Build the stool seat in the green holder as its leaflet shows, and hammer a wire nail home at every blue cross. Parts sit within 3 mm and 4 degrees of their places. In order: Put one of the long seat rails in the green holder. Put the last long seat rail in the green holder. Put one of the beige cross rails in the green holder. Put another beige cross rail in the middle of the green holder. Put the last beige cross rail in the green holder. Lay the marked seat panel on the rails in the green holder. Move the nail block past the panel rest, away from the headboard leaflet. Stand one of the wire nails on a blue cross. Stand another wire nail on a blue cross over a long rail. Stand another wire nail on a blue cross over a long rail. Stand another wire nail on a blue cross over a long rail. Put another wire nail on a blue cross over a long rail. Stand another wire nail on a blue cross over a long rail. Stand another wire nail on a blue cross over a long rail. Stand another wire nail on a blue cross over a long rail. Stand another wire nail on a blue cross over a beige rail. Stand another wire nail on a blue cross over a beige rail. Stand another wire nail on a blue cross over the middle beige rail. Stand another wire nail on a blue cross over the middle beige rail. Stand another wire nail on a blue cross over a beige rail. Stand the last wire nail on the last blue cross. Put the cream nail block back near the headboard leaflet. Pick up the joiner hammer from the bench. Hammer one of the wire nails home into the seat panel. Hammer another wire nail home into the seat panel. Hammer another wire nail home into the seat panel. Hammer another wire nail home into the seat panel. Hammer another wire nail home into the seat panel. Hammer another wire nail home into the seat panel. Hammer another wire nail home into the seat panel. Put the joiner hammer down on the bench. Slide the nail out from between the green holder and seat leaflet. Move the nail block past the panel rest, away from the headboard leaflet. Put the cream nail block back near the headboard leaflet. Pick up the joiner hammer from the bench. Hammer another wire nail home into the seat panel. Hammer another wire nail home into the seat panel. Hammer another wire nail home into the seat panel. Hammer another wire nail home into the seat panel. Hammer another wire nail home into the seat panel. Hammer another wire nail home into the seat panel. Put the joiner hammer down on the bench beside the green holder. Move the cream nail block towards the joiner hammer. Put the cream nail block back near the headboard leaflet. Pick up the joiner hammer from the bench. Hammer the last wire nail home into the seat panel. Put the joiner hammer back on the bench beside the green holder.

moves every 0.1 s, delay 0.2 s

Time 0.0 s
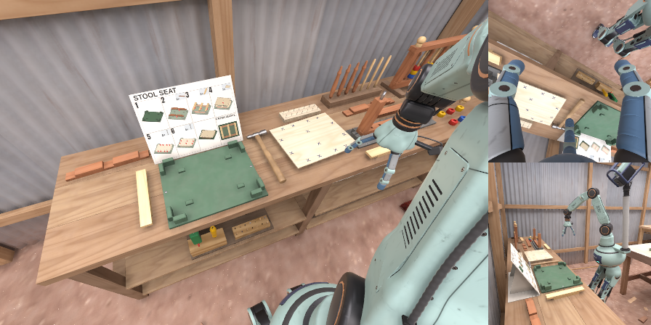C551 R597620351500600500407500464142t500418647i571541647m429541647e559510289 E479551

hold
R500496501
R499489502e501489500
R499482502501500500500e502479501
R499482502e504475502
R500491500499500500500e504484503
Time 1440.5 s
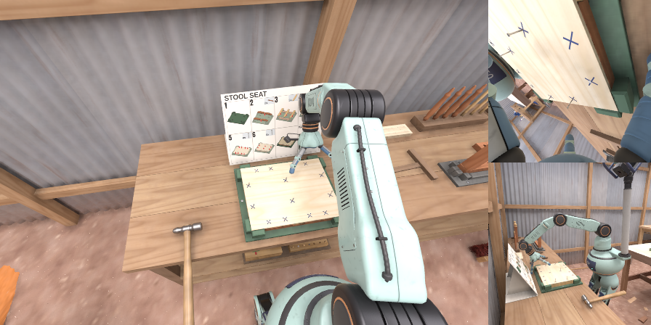C554 R566674374510582443578529555142t500391627i596555628m405555629e556573338 E490554

R513500501
R513500501
R513501502
R514501502i500501499
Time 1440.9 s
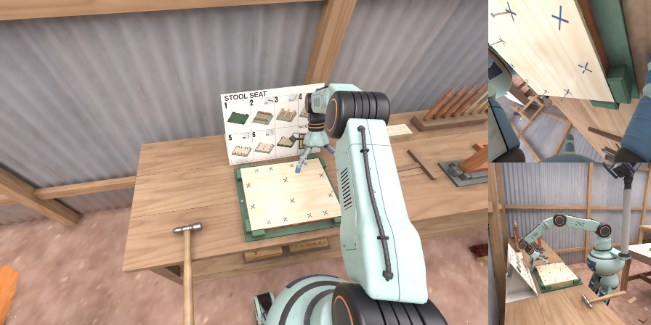C554 R572674375510582443578529555142t500391627i596555628m405555629e559574338 E490554

R514501501
R513501501
R513501501
R513501501
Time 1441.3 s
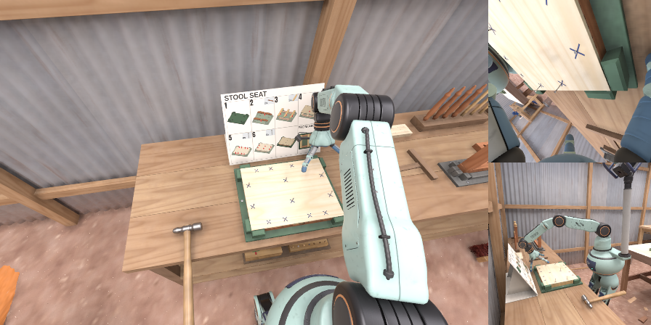C554 R577674376510582444578529555142t500391627i595554629m405555629e562576339 E490554

R512501501i502503497
R507501501
Ri502504497
hold
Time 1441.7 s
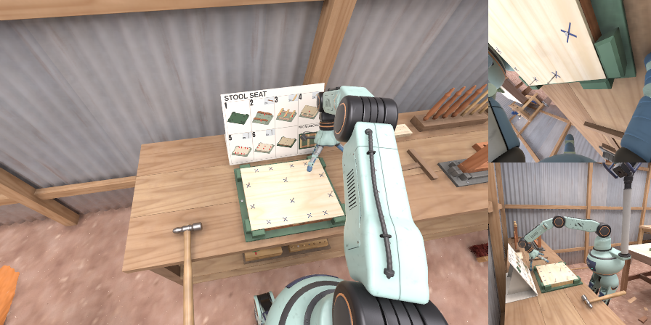C554 R582674377510582444578529556142t500391627i594554630m405555629e565578339 E490554

Ri503503497
Ri502502497
hold
R500500500
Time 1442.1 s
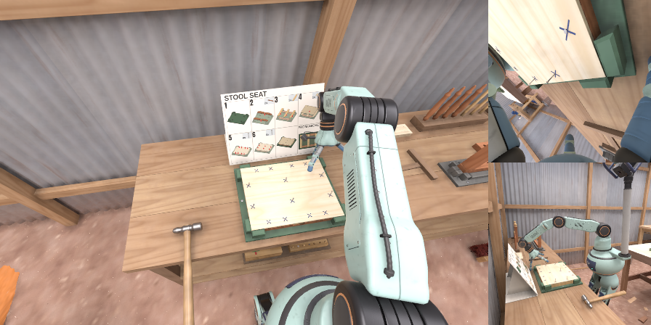C554 R583674377510582444578529556142t500391627i596557628m405555629e565578339 E490554

Ri502501498
hold
hold
hold
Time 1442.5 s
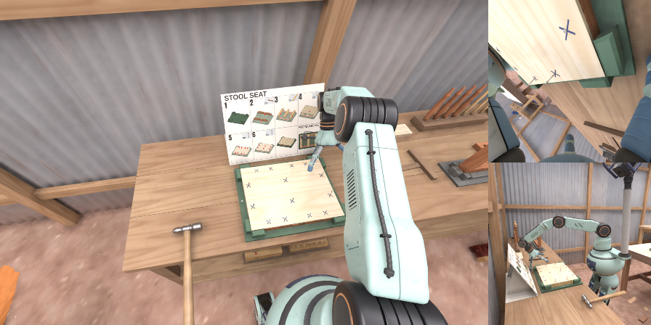C554 R583674377510582443578529555142t500391627i595556629m405555629e565578338 E490554

R500501500
Ri502500498
hold
hold
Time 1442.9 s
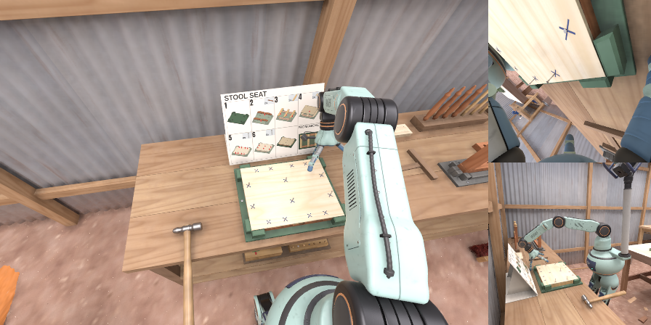C554 R583674377510582443578529555142t500391627i596556628m405555629e565578339 E490554

Ri502500498
hold
R502501500
R509501501
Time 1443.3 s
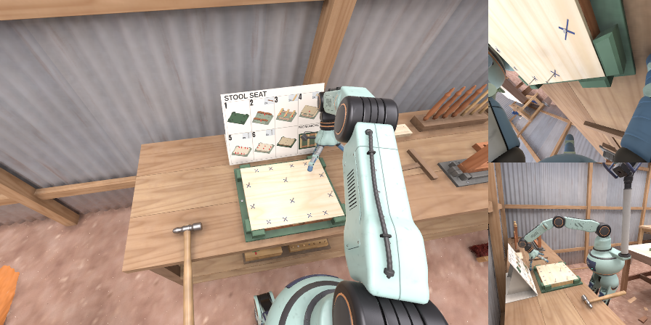C554 R583674377510582444578529555142t500391627i595555629m405555629e565578339 E490554

R515501501
R518501501
R517501502i502503497
R517500502
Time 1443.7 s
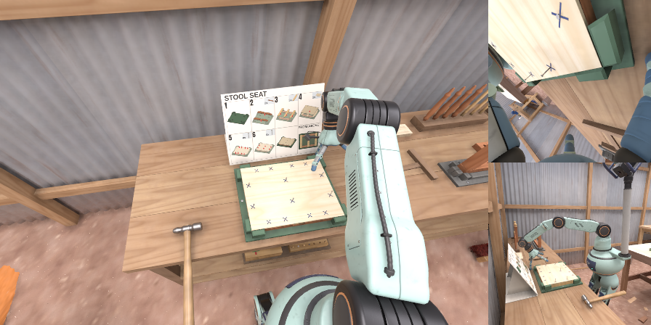C554 R586674377510582444578529555142t500391627i595553629m405555629e567579338 E490554

R518500501i502504497
R518501501i503503497
R517501502i502503497
R518501502
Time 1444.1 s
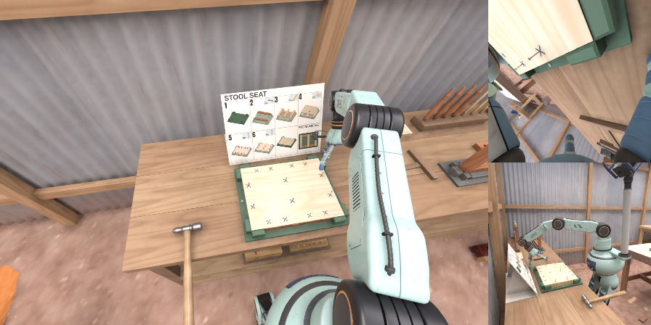C554 R595674378510582443578529555142t500391627i596555628m405555629e571583338 E490554

R517500502i499499501
R517500502i499499501
R518501502
R517500502i499500500
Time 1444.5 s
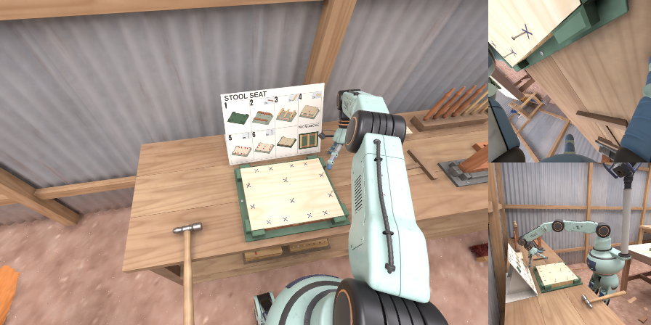C554 R602674379510582443578529555142t500391627i596556627m405555629e575588338 E490554

R517501501
R517501501
R517501502
R514501501e507544495
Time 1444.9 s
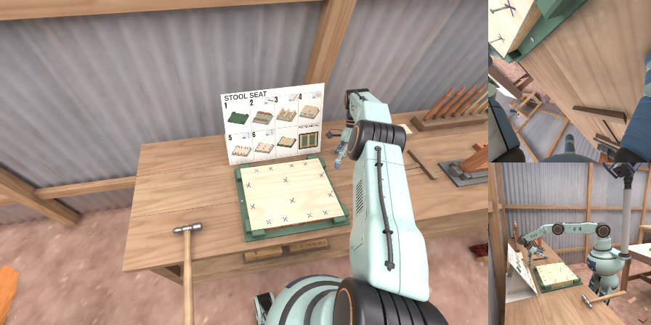C554 R610674380510582443578529555142t500391627i594554630m405555629e579595337 E490554

R508501499i503502497e504530496
hold
Ri503503497
Ri503503497
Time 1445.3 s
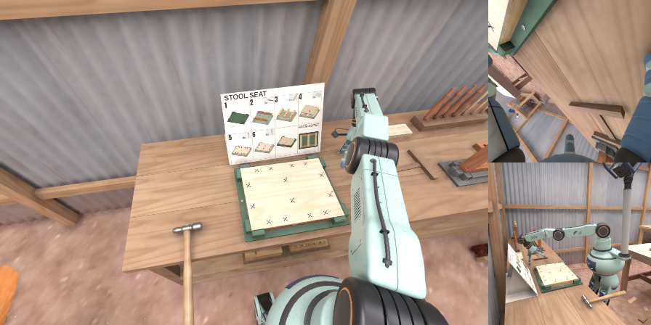C554 R615674381509582444578529555142t500391627i594554630m405555629e582608335 E490554

hold
hold
hold
hold
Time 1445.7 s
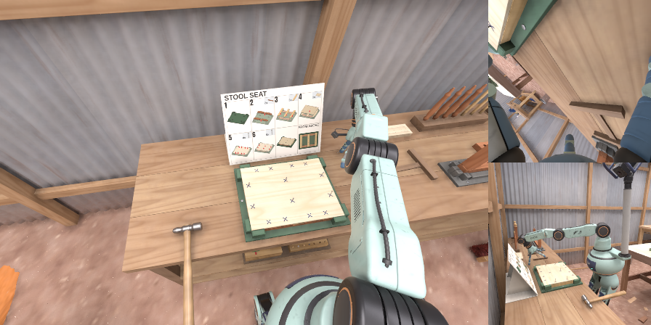C554 R615674381510582443578529555142t500391627i597556627m405555629e582608335 E490554

Ri499500500
hold
Ri498499501
hold
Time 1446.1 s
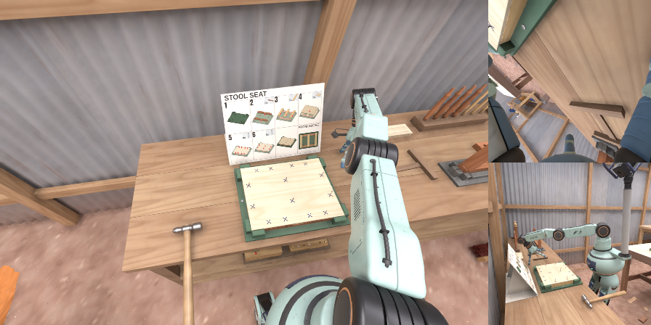C554 R615674381510582443578529555142t500391627i597556627m405555629e582608335 E490554

hold
hold
Ri502501498
hold
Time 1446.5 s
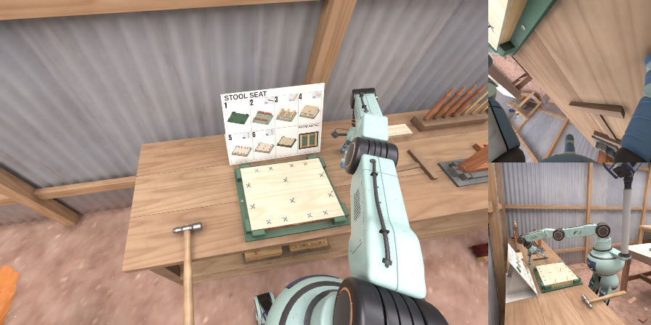C554 R615674381510582444578529555142t500391627i594555630m405555629e582608335 E490554

R500499498
R500497498i502501498e500488503
R500493498i503501498e500477503
R500488498i502501498e500469502
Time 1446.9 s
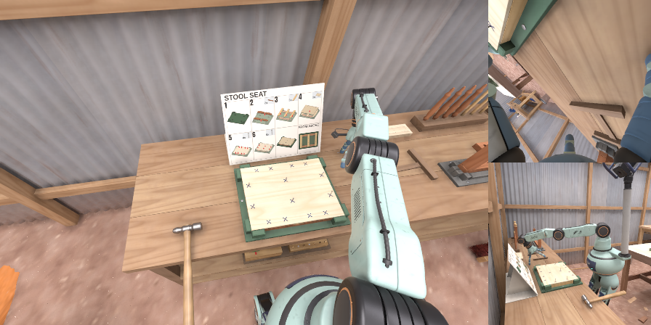C554 R615674381510582443578529555142t500391627i595555629m405555629e582607335 E490554

R500485497502500500500i501500500
R501483494506500501500i499499501
R502482490509500502500
R502478487512500502500
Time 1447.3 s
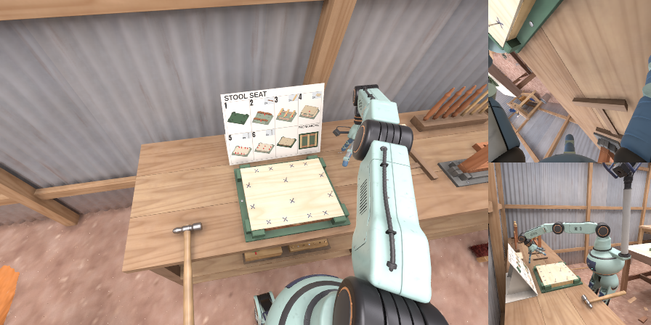C554 R615669380510583445578528556142t500391627i597556628m405555629e582594336 E490554

R502477485515501503500
R502477484515501503500
R502480486512500502500
R501485490509500502500
